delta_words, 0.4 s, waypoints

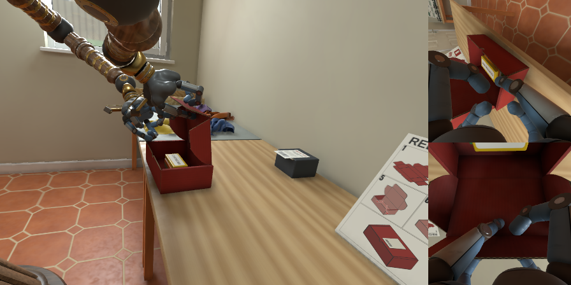R -56 172 785, 71 62 32, 12 -56 82, 16, tips 0 0 179, 35 0 132, -1 36 133, -36 1 132. L -211 289 856, 52 57 -64, -80 58 -13, 14, tips 0 -1 177, 34 0 132, 0 -34 132, -34 0 132. Base. Camera 380, 3 31 95, 99 -10 0

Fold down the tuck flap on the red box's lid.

R down 28 away 2 tipaway 10 tipright 24 close 2t500500501i500500500m503498499r503498499 L left 2 down 6 tipleft 1 open 24t500524510i500500500m500500500r500500500 B500501500
